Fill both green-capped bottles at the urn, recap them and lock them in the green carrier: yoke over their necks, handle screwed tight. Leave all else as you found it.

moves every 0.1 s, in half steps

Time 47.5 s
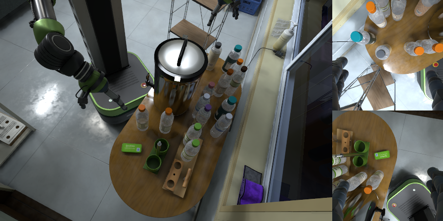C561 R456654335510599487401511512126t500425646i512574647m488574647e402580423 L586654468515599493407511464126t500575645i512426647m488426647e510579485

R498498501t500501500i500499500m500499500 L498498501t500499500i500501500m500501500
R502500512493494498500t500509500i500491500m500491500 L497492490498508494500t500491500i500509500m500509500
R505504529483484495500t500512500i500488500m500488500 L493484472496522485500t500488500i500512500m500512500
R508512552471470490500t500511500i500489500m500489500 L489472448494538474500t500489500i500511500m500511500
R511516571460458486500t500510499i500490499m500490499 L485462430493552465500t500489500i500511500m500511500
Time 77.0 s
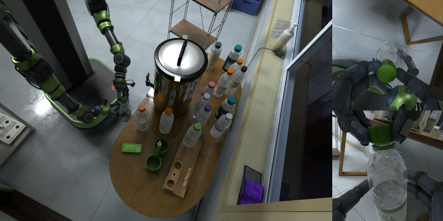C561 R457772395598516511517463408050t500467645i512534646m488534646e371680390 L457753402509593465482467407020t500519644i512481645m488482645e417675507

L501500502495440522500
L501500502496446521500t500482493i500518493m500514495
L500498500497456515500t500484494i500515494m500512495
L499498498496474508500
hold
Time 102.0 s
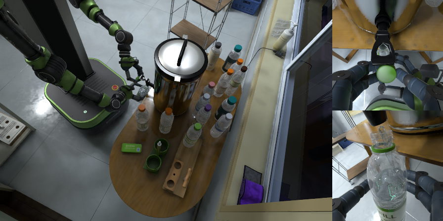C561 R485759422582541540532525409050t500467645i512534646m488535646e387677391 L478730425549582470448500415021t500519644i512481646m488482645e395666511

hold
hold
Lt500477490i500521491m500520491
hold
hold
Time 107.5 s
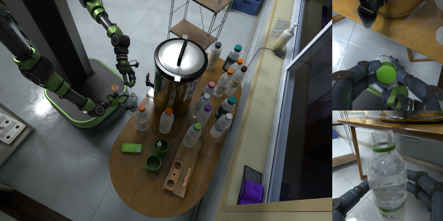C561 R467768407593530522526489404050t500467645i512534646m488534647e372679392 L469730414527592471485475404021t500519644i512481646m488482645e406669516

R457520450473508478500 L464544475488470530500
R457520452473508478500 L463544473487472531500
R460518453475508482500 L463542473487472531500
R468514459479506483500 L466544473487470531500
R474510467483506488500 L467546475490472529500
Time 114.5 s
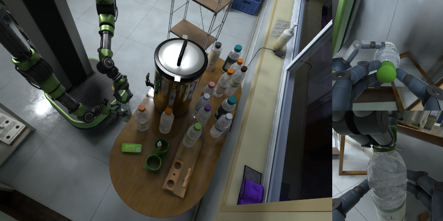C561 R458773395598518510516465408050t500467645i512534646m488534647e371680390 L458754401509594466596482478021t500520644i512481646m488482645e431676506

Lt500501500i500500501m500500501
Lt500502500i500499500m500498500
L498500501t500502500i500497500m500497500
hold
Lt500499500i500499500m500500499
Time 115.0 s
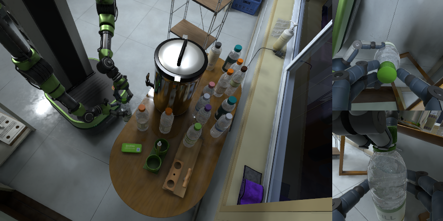C561 R458773395598518510516465408050t500467645i512534646m488534647e371680390 L458754402509594466596482478027t500523645i512478646m488478646e431676506

L500498500498492504500t500504500i500495500m500495500
L499498498496478508500t500506500
L499498498494448518500t500507500i500495500m500495501
L497500500492418529500t500503501m500497501
L498500501490396539500
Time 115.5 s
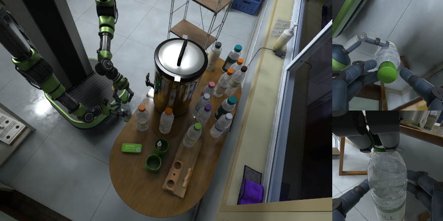C561 R458773395598518510516465408050t500467645i512534646m488534647e371680390 L458754401509593465599494511039t500529645i512473646m488473646e432677502

L498500501490386542500
L500498503489382544500
L500498503489380544500
L497498502489380544500
L497498500489382544500
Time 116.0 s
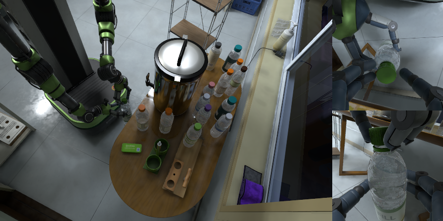C561 R458773395598518510516465408050t500467645i512534646m488534647e371680390 L458754402510593465552526582038t500529646i512473646m488473646e431679491

L498500501489382544500
L498500501489382544500
L498500501489382544500
L498498501489382544500
L498498501489382544500
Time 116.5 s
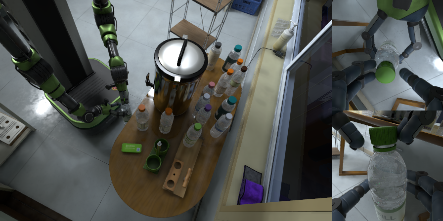C561 R458773395598518510516465408050t500467645i512534646m488534647e371680390 L457755402510593466461535585038t500529646i512473646m488473646e430680486

L497498500489382544500
L497498500487384544500
L497498500487382544500
L498498501487382544500
L497498500488382543500
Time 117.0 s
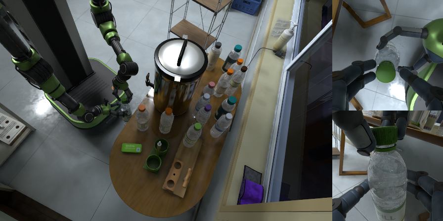C561 R458773395598518510516465408050t500467645i512534646m488534647e371680390 L457754402509594466403516518038t500529646i512473646m488473646e427679489

L497500500488382543500
L499498498487382544500
L500498500487382544500
L500498500485382542500
L500498500487382541500
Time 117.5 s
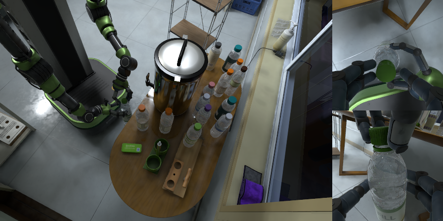C561 R458773395598518511516465408050t500467645i512534646m488534647e371680390 L457754401509594466425484436038t500529646i512473646m488473646e420677498

L500500500487382541500
L500498500487390538500
L500500503489404532500
L500500503491418527500
L500498500493436521500
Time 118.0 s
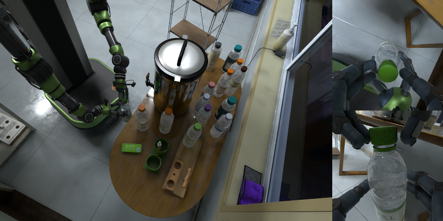C561 R458773395598518510516465408050t500467645i512534646m488534647e371680390 L457755401508594467495467406038t500529646i512473646m488473646e418675507

L499496498494462512500
hold
L498498501497496500500
Lt500492499i500507500m500507500
L498500501t500488499i500511500m500511500
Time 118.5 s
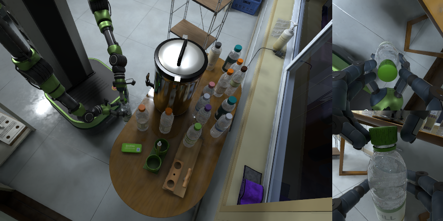C561 R458773395598518510516465408050t500467645i512534646m488534647e371680390 L457754401509593465507465407033t500525646i512476646m488476647e420674510

Lt500489500
Lt500494498i500503499m500504499
Lt500486493i500509496m500508496
Lt500476487i500517492m500516492
L498500501502510496500i500518493
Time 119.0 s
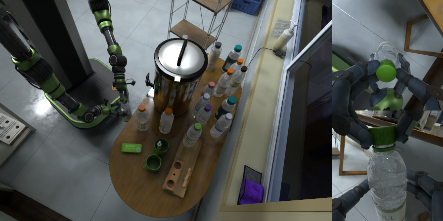C561 R458773395598518510516465408050t500467645i512534646m488534646e371680390 L457754401509593465507465407021t500519644i512479646m488482645e420674510

L498500501506534488500t500481493i500516495m500514495
L498498501507558479500t500480492i500518494m500516495
L498498501506576472500t500476489i500521492m500518493
L497498500508594465500
L497498500510608461500t500478491i500518493m500516494
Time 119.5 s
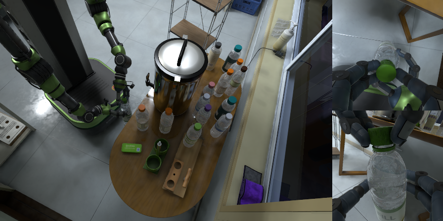C561 R458773395598518510516465408050t500467645i512534646m488534646e371680390 L457754401510594466464471411021t500519644i512480646m488482646e418675505

L498498501512618457500t500483494i500515495m500512496
L500500503512622457500t500481492i500517494m500514495
L500500503513622456500t500478491i500519493m500516494
L501500502513622456500t500476489i500521492m500518493
L500498503515622458500m500519493
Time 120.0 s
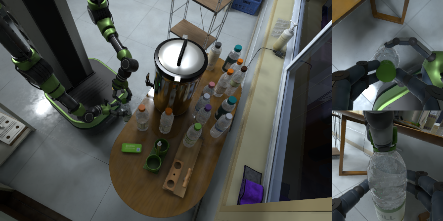C561 R458773395598518510516465408050t500467645i512534646m488534646e371680390 L457755401510593465404500473021t500519644i512480646m488482646e422678495

L501498502515622458500
L501498502515622455500
L501498502515622455500
L500498500515622455500
L500498500513622456500
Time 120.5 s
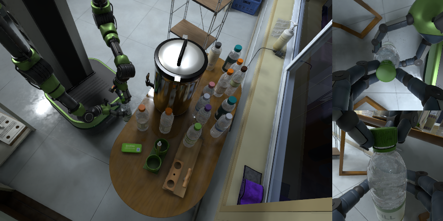C561 R458773395598518510516465408050t500467645i512534646m488534646e371680390 L457755402509593465425529560021t500519644i512480646m488482646e429680487

L500498500513622456500
L500498500512620454500
L502498499512620454500
L502498499512622454500
L502498499512622454500
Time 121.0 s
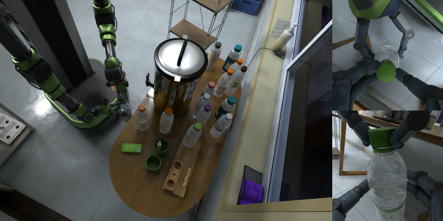C561 R457773395598518510516465408050t500467645i512534646m488534646e371680390 L458755402509594466521532592021t500518644i512479646m488482646e431680487

L500498500512622454500
L500498500512622454500
L499498498511614456500
L497498500508592465500
L497498500504570473500i500523491m500519492
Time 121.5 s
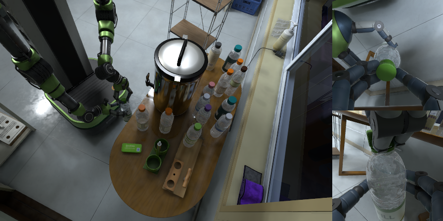C561 R457773395598518510516465408050t500466645i512533646m488533646e371680390 L458755401509594466585510552020t500518644i512479646m488484646e432679494

L498500501504556479500i500524490m500516493
L498500501502546483500
L498500504501530489500
hold
hold
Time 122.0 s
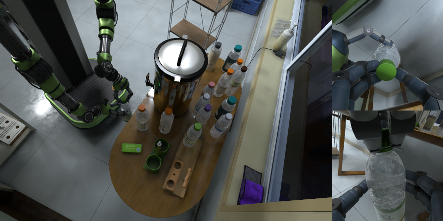C561 R457773395598518510515464408050t500465645i512532646m488532646e371680390 L458755401509594466597500526019t500518644i512478646m488485645e432678498

Lm500514494
hold
hold
hold
hold
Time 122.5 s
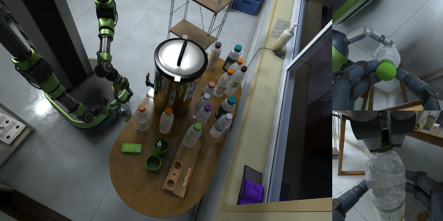C561 R458773395598518510515464408050t500465645i512532646m488532646e371680390 L458755401509594466597500525019t500518644i512478646m488485645e432678498

R498482504510498503500 L499480498508502501500
R497462510519498505500 L499460498517502505500
R495442517529498508500 L499438496527502509500
R494432518533498509500 L499428498533502509500
R493426521536496510500 L499422496536502510500
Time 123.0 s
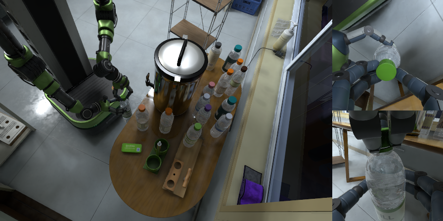C561 R457764398597520512516480403050t500465645i512532646m488532646e360680395 L458745401505598481597500526019t500518644i512478646m488485645e432679493

R493424521537496511500 L499422496536504510500
R495430519533498509500 L499430496533502509500
R495440517529498508500 L500442497526502507500
R496460511t500513497i500494499m500494499 L499462498517502505500i500525489m500513494
Rt500501500i500503501m500503501
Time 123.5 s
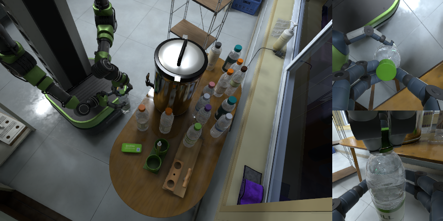C561 R456752401596523517517501401051t500465645i512532646m488533646e350679400 L458733401499600501597501525019t500518644i512478646m488485645e432680482

Rt500493500i500509501m500509501
Rt500492501i500509501m500509501
Rt500492500i500508500m500508500
Rt500496500i500504500m500504500
Rt500499500i500501500m500501500
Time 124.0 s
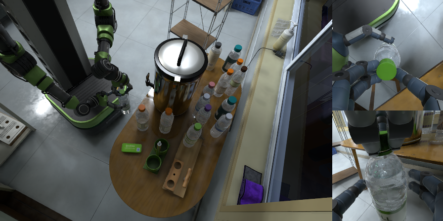C561 R456751401596522518518502402070t500456646i512543647m488543647e349679400 L458733401499600502597501525019t500518644i512479646m488485645e432680481

R496500501t500496500i500504500m500504500
R476500496
R451502490
R427514482493500498500
R419528475485500497500 L500492500
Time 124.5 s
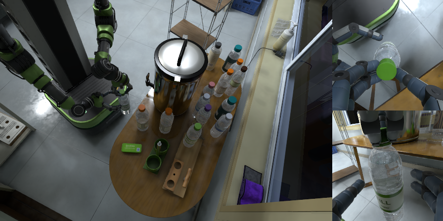C561 R447752399596522518518500402077t500452646i512546647m488546647e347678403 L458733401499600501597501524019t500518644i512479646m488485645e432680481

R436550474475500494500 L498476491500506500500
R464566475465500492500 L499452480500514500500
R488576476460500491500 L497424464500522500500
R496576475458502492500 L497398451500528500500
R497564480464502493500 L497386441500534500500
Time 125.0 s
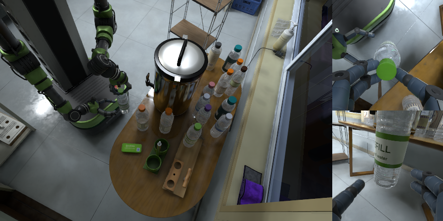C561 R441767393597520512517473405077t500452646i512546647m488546647e353679403 L458720394499600502599501511019t500518644i512479646m488485645e433680477

R496550485473500496500 L497384436500538500500
R497530493483500498500 L498390430500540500500
L500394423500540500500
R500504500 L504402418500542500500
L505408414499544498500t500477490i500526488m500513495
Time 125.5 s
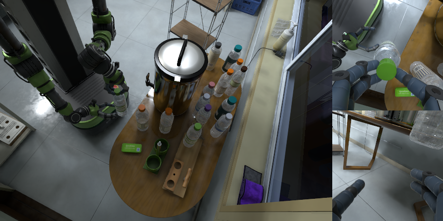C561 R441772392598519510516464408077t500452646i512546647m488546647e357680399 L458698378500600502598501481019t500518644i512479646m488485645e434678460

L510420413499544498500
L513428413499544498500
L518438414500544500500
L521444414500544500500
L527452415500544500500
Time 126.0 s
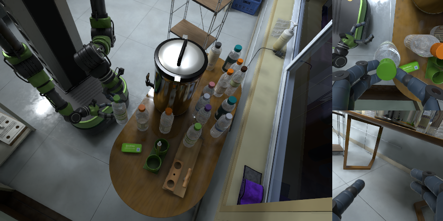C561 R441772392598520510517464408077t500452646i512546647m488546647e357680399 L461684359501600503587501450019t500518644i512479646m488485645e437672442

L532456415497542500500
L544460411497534500500
L558464405497524500500
L577470408
L593476418
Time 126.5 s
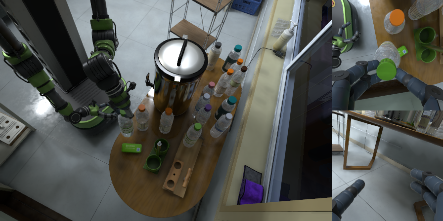C561 R441772392598520510517464408077t500452646i512546647m488546647e357680399 L473678339501600503575501434019t500518644i512479646m488485645e443663426

L609482438
L617486458
L620490481
L616490497
L597492509
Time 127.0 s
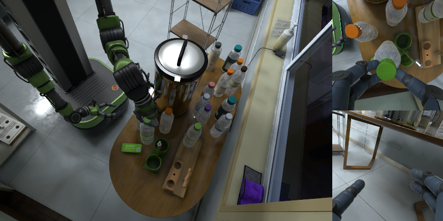C561 R441772392598520510517464408077t500452646i512546647m488546647e357680399 L497676331501600502575501434019t500518644i512479646m488485645e454653417

L574492513
L543492512
hold
L504494505
hold
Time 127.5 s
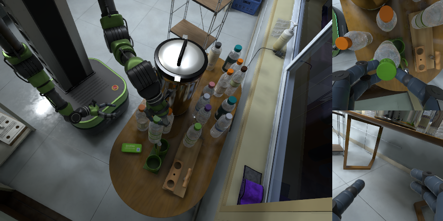C561 R441772392598520510517464408077t500452646i512546647m488546647e357680399 L505676333501600502575500434019t500518644i512479646m488485645e459652417

hold
hold
hold
L500494503
hold
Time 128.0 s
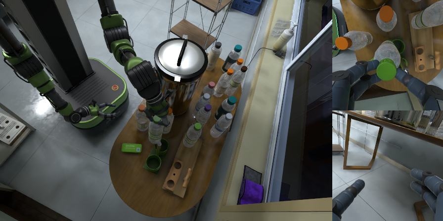C561 R441772392598520510517464408077t500452646i512546647m488546647e357680399 L505676333501600502575500434019t500518644i512479646m488485645e459652417

hold
hold
hold
hold
hold
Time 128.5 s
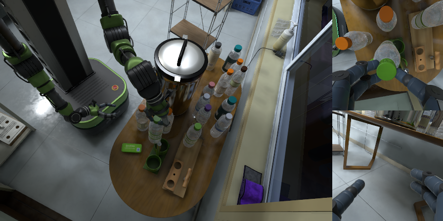C561 R441772392598520510517464408077t500452646i512546647m488546647e357680399 L505676333501600502575500434019t500518644i512479646m488485645e459652417

hold
Lt500478490i500527487m500512495
hold
hold
hold
